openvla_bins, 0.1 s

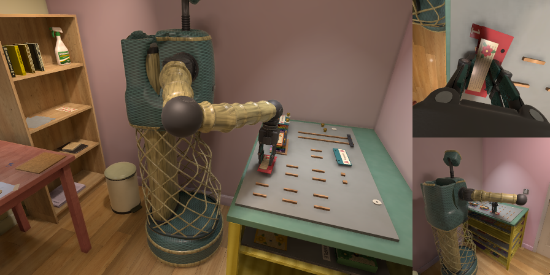R 271 96 1146, 0 90 43, 91 17 -37, 31. Base. Camera 632, 0 -90 -43

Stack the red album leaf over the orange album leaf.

129 115 123 128 128 128 49 128 128 128
